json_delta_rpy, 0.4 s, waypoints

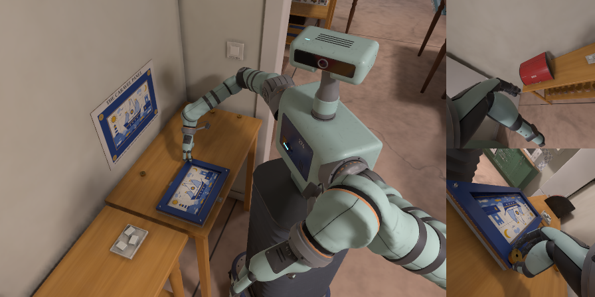R 336 -414 44, 1 0 -100, 53 85 1, 12, tips 6 25 103, 23 51 105, 3 49 104. L 379 412 575, 0 0 -100, -100 0 0, 81, tips 13 10 103, 18 -89 104, 3 -90 105. Base. Camera 511 601 1092, -23 -68 -70, -95 31 0

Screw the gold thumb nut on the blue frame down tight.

{"right": {"position": {"x": -2.5, "y": 1.2, "z": -0.1}, "rotation": {"roll": -0.1, "pitch": 0.0, "yaw": 0.2}, "grip": 0.23, "thumb": {"thumb_x": -2.0, "thumb_y": -3.1, "thumb_z": 0.1}, "index": {"index_x": -1.7, "index_y": 3.0, "index_z": 0.4}, "middle": {"middle_x": -0.1, "middle_y": 4.7, "middle_z": 0.9}}, "left": {"position": {"x": -2.1, "y": 1.4, "z": -0.1}, "rotation": {"roll": -0.1, "pitch": 0.0, "yaw": 0.0}}, "base": {"forward": -0.1, "left": -0.3, "turn_left": 0.0}}
